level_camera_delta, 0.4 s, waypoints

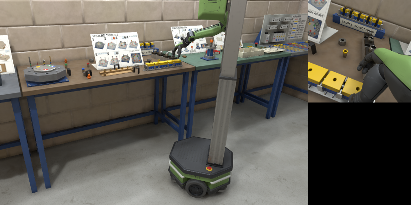R 201 523 2156, -26 95 -15, -46 1 89, 60, tips 15 9 124, 23 84 126, 6 84 125, -10 40 66. Base. Camera 1472, 1 41 91, 100 -3 0

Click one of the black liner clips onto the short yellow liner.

R499500499500500500500t500500500i500500499m500500500r500500499 B487499579
